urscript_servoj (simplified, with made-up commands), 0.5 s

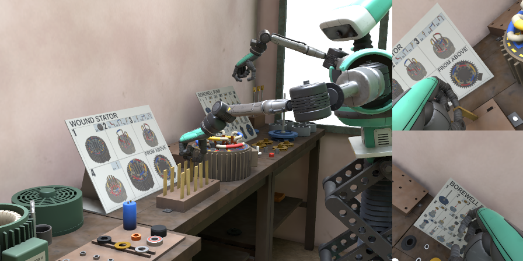R joints 143 83 -117 96 83 -80 27, 501 -473 1064, -12 3 -99, 96 -26 -12, 12, tips 18 28 107, 17 67 107, 7 43 74, -10 40 65, -22 39 59. L joints 87 58 -92 101 53 -43 42, 599 202 851, 11 -2 -99, -95 28 -11, 0, tips 18 -37 106, 20 -52 108, 7 -44 69, -10 -40 60, -21 -40 55. Torso joints 220. Base. Camera 260 1711 1250, 21 -96 -18, -98 -21 1
right: servoj([2.5028, 1.4411, -2.0364, 1.6703, 1.4546, -1.4044, 0.4759])
right: rq_move(223)
right: set_thumb([0.018, 0.028, 0.107])
right: set_index([0.017, 0.067, 0.107])
right: set_middle([0.007, 0.043, 0.074])
right: set_ring([-0.010, 0.040, 0.065])
right: set_little([-0.022, 0.039, 0.059])
left: servoj([1.5195, 1.0079, -1.6093, 1.7605, 0.9219, -0.7553, 0.7392])
left: rq_move(255)
left: set_thumb([0.018, -0.037, 0.106])
left: set_index([0.020, -0.052, 0.108])
left: set_middle([0.007, -0.044, 0.069])
left: set_ring([-0.010, -0.040, 0.060])
left: set_little([-0.021, -0.040, 0.055])
set_torso([0.220])
set_base([0.000, 0.000, 0.0000])

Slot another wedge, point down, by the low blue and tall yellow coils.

right: servoj([2.5007, 1.4425, -2.0381, 1.6713, 1.4537, -1.4018, 0.4761])
right: set_thumb([0.017, 0.028, 0.107])
right: set_little([-0.021, 0.039, 0.059])
left: servoj([1.6053, 1.0301, -1.5751, 1.7985, 1.0292, -0.8434, 0.6806])
left: rq_move(254)
left: set_thumb([0.019, -0.040, 0.104])
left: set_index([0.020, -0.049, 0.106])
left: set_middle([0.007, -0.045, 0.065])
left: set_ring([-0.011, -0.041, 0.058])
left: set_little([-0.021, -0.040, 0.053])
set_torso([0.221])
